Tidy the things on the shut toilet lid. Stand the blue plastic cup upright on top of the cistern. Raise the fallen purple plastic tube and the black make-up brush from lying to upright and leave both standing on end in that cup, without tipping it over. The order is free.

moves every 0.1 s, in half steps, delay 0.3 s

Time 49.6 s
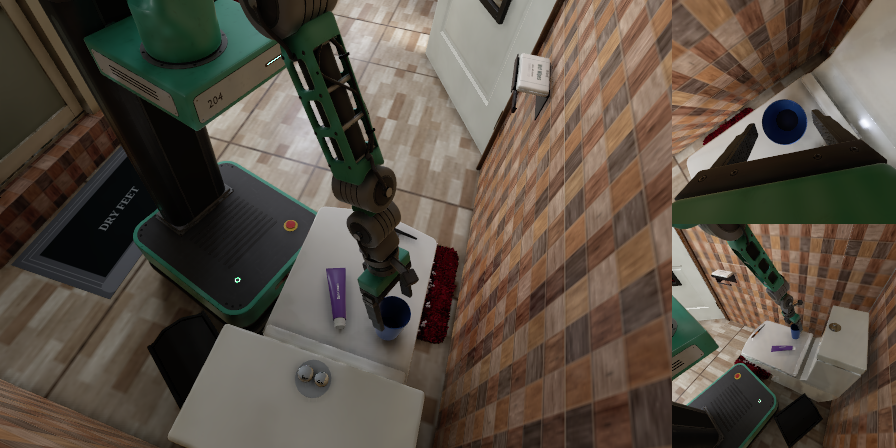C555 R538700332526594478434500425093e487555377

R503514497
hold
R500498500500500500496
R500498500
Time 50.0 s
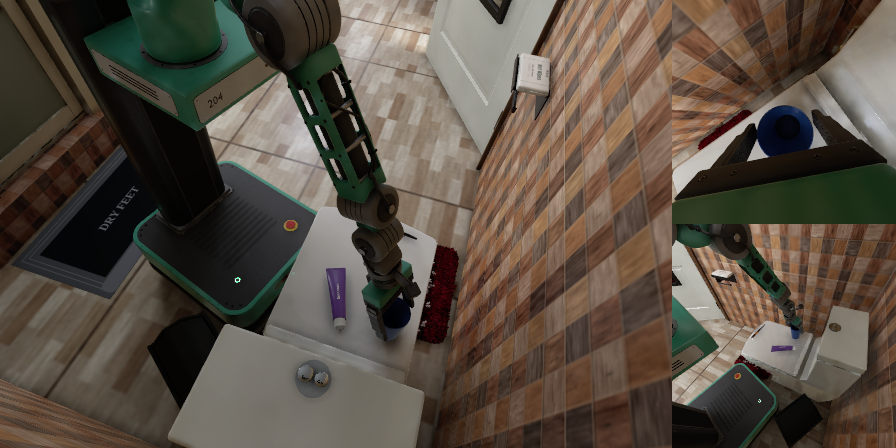C555 R541708330526594477434500425091e487564377

R500500500500500500496
hold
R500500500500500500496
hold
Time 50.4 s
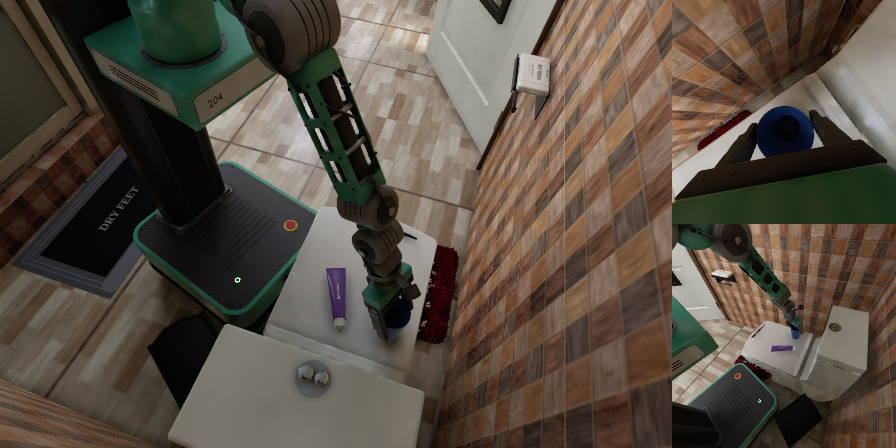C555 R541708330526594477434500425085e487565377

R500500500500500500496
hold
hold
hold
R500500500500500500496
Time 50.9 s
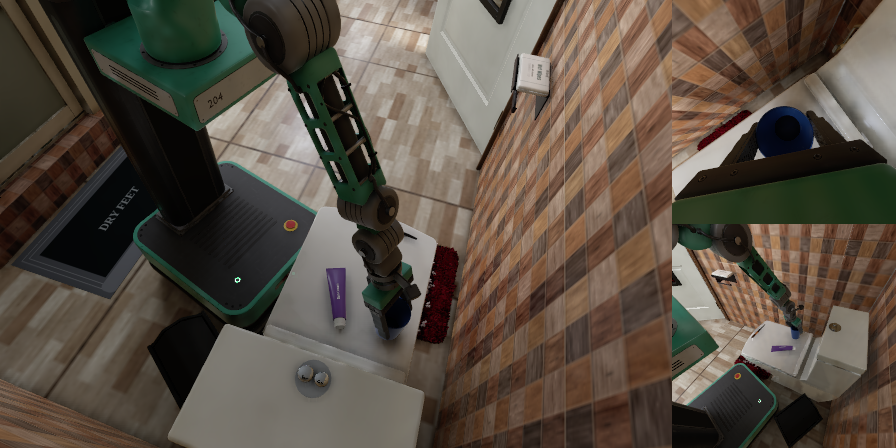C555 R541709330526594477434500425076e487565377

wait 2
R498482499
R496462501
R489428501500504500500
R478408506502508501500
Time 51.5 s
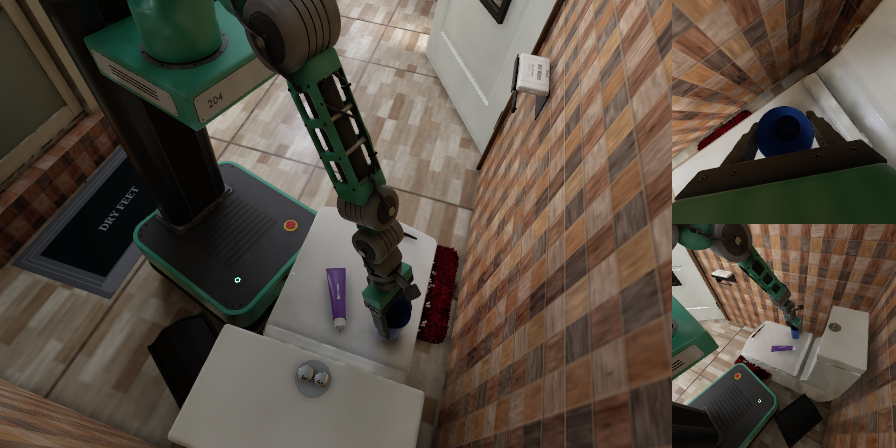C555 R541709330526594477434500425075e487565377

R470386504500512500500
R460384504502514501500
R452384500500516500500
R445388496501518502500
